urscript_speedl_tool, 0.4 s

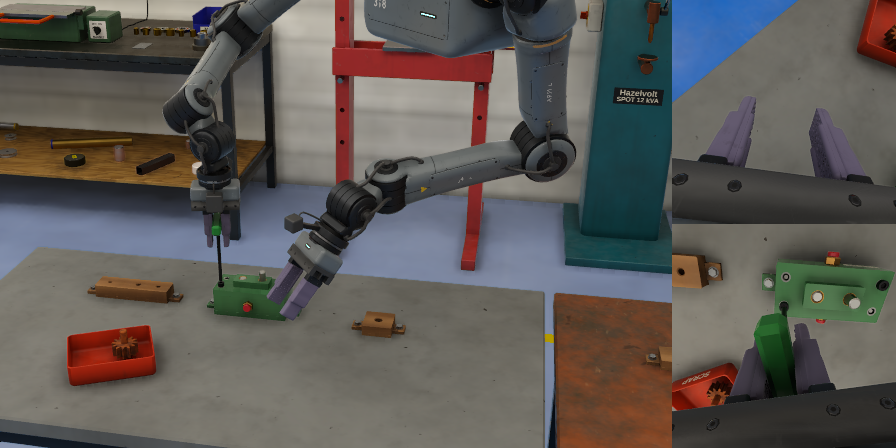R -242 804 1714, 0 100 0, 100 0 6, 22. L -95 789 1420, -57 77 -27, -42 0 91, 52. Base. Camera 971, 0 41 91, 100 0 0

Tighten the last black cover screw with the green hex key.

speedl(in_tool([0.000, -0.002, 0.000, 0.00, 0.00, -2.04]), a=5) # right
rq_move(254) # right
speedl(in_tool([0.000, 0.000, 0.000, 0.00, 0.00, 0.00]), a=5) # left
rq_move(115) # left
set_base([0.000, 0.000, 0.000])
